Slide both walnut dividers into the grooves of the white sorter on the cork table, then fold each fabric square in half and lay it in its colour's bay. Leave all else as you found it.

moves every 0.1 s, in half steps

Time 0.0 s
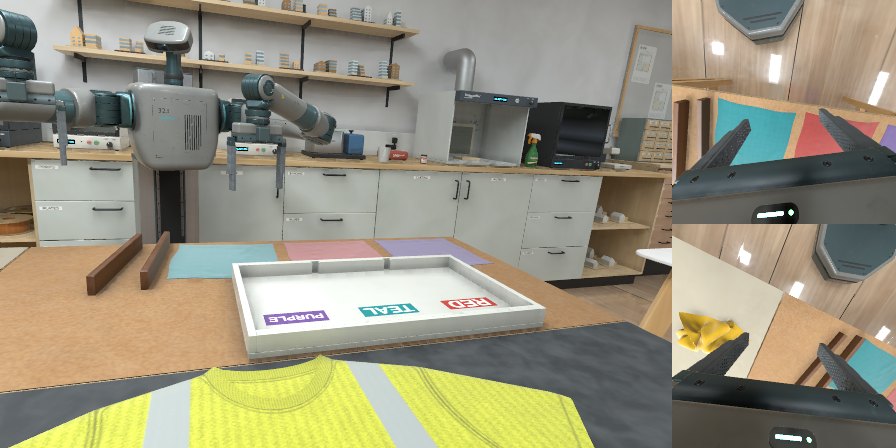C513 R334535478500600500583500556128e265503512 L448551539500600500582500557128e486507611

R499498503 L499498503
B502501500
B506504500
B513509500
R505498502 L505500502 B519514499
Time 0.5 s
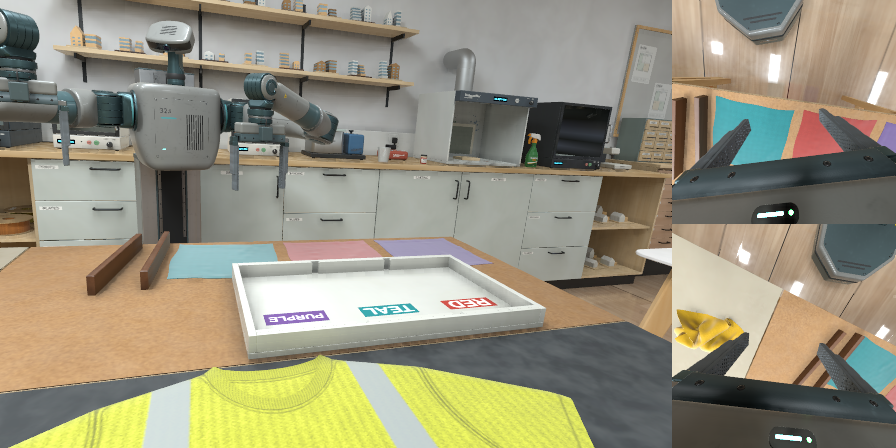C513 R337535476500600500583500556128e267503511 L451550537500600500582500557128e489507610

B526519499
B532523499
B537526499
B541529499
B546532499
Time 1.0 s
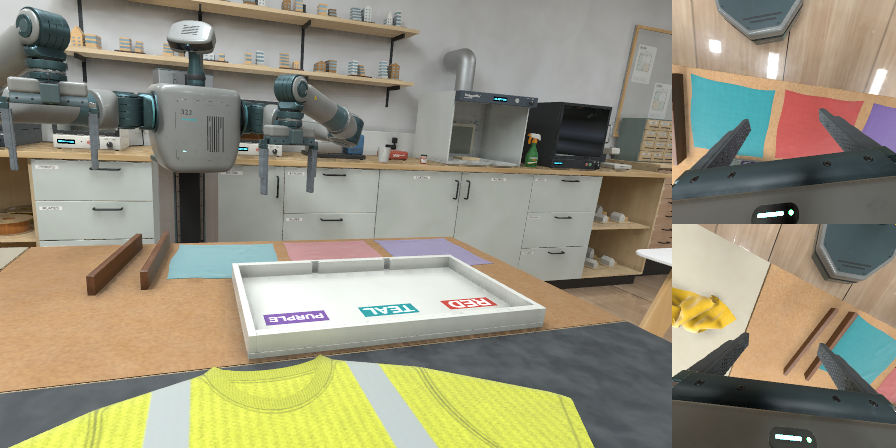C513 R359536468500600500583500556128e287503504 L473551529500600500583500556128e509507602

B550535498
B553537498
B555539499
B556540499
B557541498
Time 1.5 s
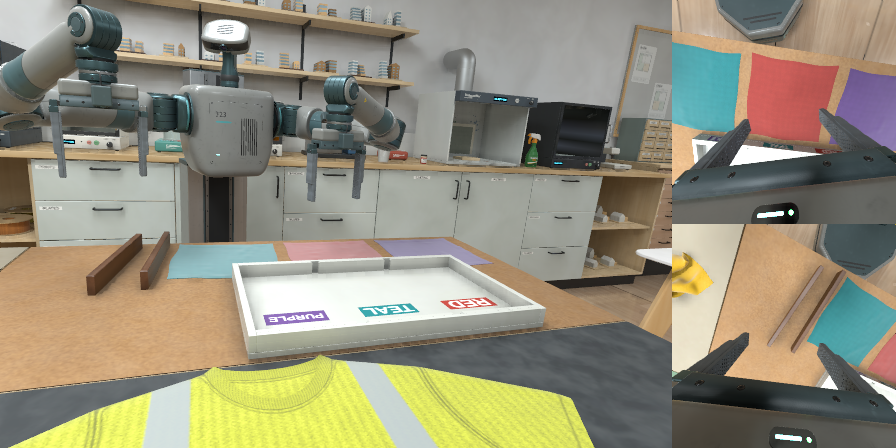C513 R391536456500600500583500556128e319503492 L506551515500600500583500556128e541507589

B557541498
B557540499
B555539499
B553538499
B550536498
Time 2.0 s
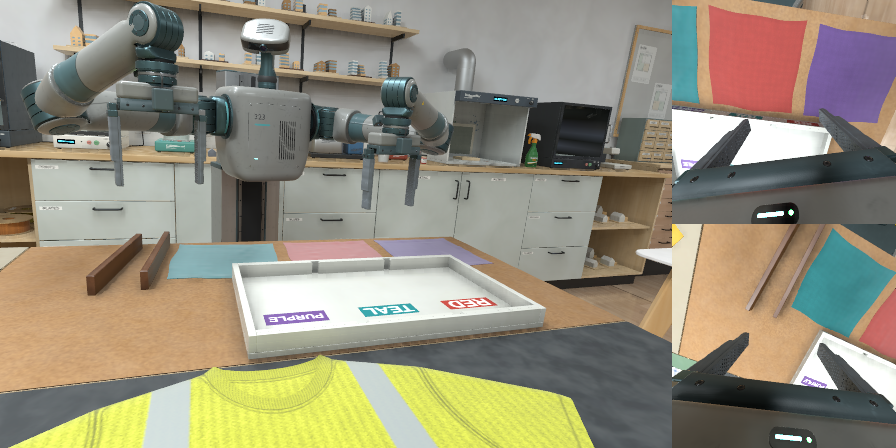C513 R424536443500600500583500555128e352503480 L539551502500600500583500555128e575507575

B547533498
B542530499
B537526499
B532522499
B527519499
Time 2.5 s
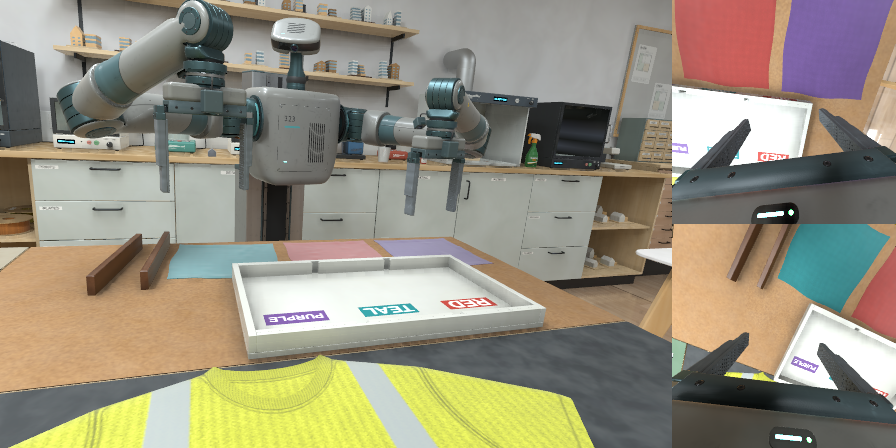C513 R446535434500600500584500555128e376503471 L562551493500600500584500555128e599507565

B521515500
B514510500
B507505500
hold
hold
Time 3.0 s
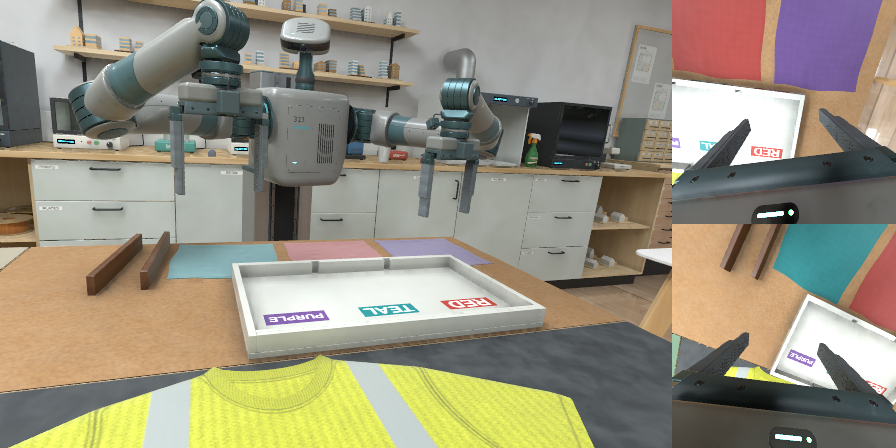C513 R452535432500600500584500555128e383503468 L567551490500600500584500555128e607507562

hold
hold
hold
hold
hold
hold
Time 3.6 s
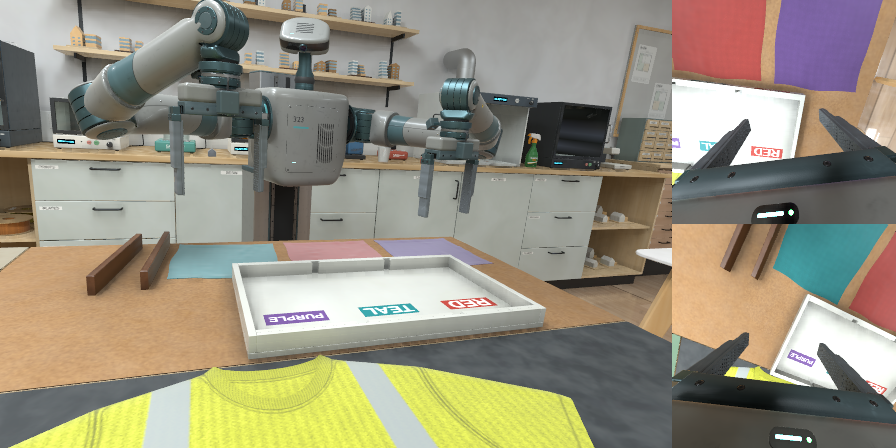C513 R452536431500600500584500555128e383503468 L567551490500600500584500555128e607507562

R486504512500502500496e485496506 L488498515e506488506
R471514522500506500487e461490516 L474498532e510476510
R443528542500510500500e465492514 L455496551e517458518
R423540559500514500490e403492552 L442494565e517450523
R406550570500518500500e388498566 L433496574e515462519
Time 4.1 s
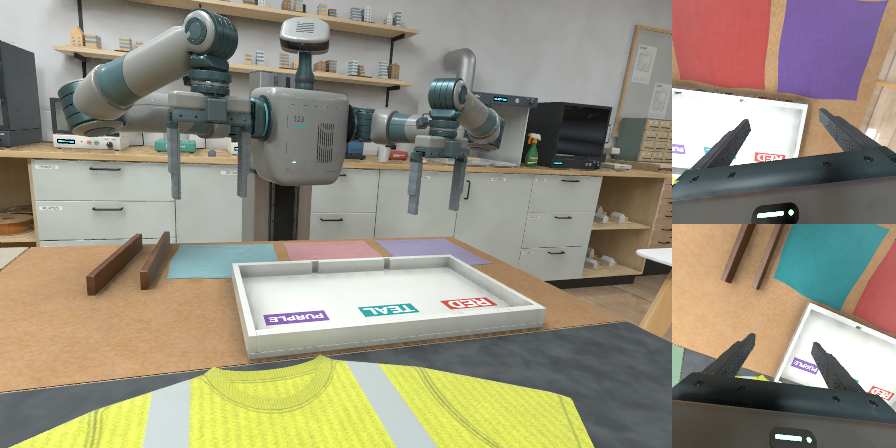C513 R444540437499600500586501551105e373503472 L561551497501600500584500555128e609501565

R398552572499520498491 L430496578e508480511
R397552575500520500500 L429496580e506494508
R398552572502518499490 L431496579
R400552571502518499500 L430496578
R398552572502518499491 L432498577
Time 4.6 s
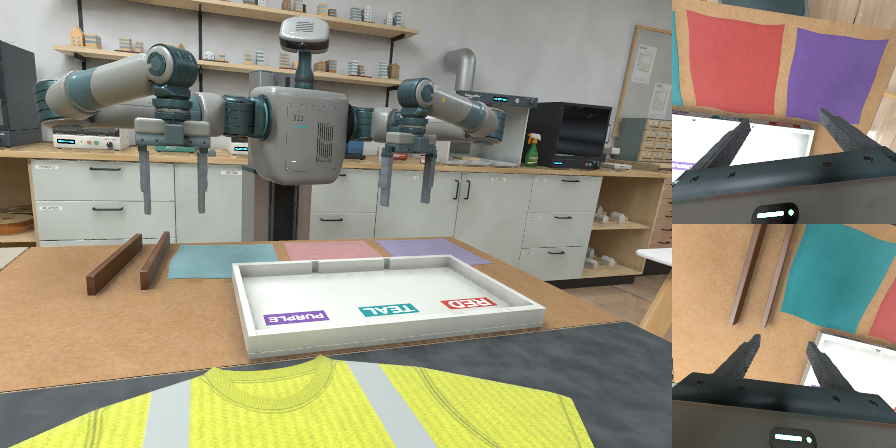C513 R422552452500600500592500538086e349502491 L546550513501600499584500555128e610498566

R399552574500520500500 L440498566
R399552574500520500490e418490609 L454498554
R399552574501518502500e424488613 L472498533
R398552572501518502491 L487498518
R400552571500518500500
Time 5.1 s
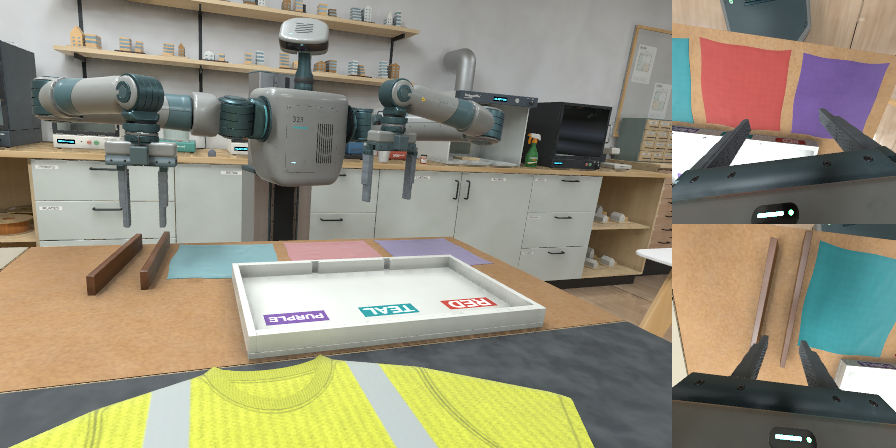C513 R400563467500600499597501525058e331499515 L537550523500600500584500555128e609498565

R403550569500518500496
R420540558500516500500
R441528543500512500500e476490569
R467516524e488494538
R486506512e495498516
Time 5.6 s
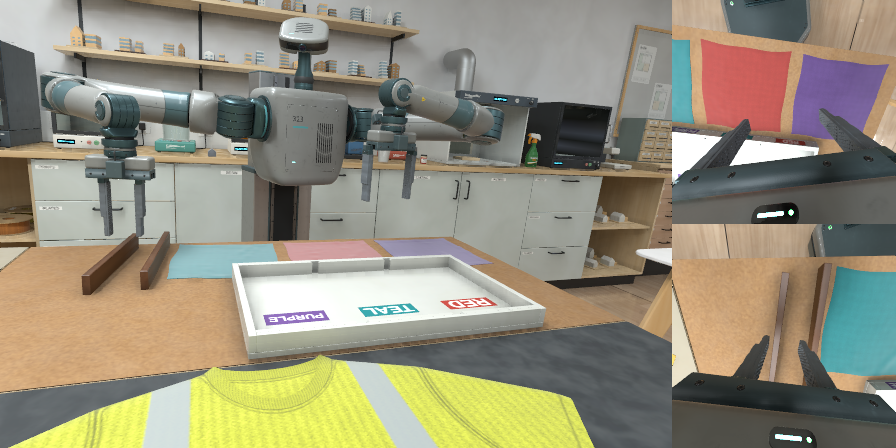C513 R385572478500600499599500514054e323495535 L537550523500600500584500555128e609498565

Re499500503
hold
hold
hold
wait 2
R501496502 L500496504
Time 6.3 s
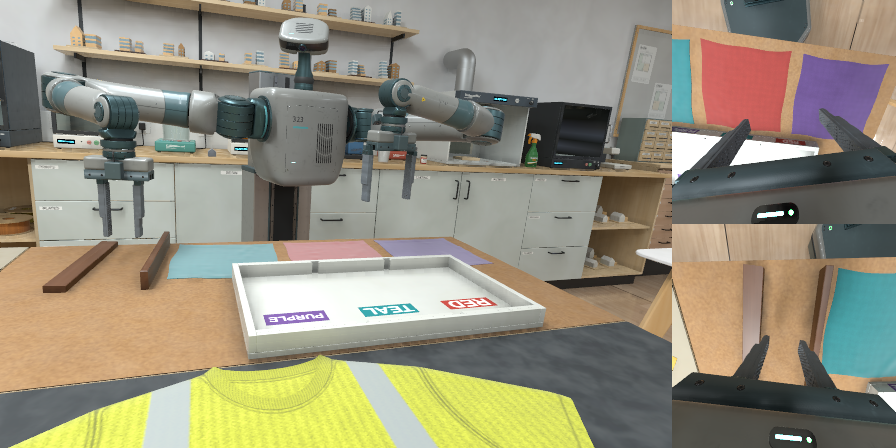C513 R384572478500600500599500514054e323495536 L537550523500600500584500555128e609498565

hold
hold
hold
hold
R486496503
R468498503500498500500
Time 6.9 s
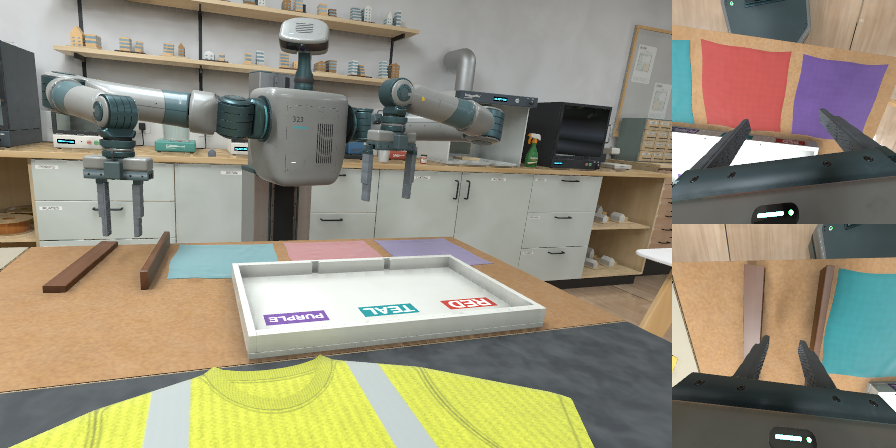C513 R383572478500600500599500514054e322495536 L537550523500600500584500555128e609497565

R437498501
R419498500500496500500
R420498499
R436498500501496502500e493496533
R462498502e497502515
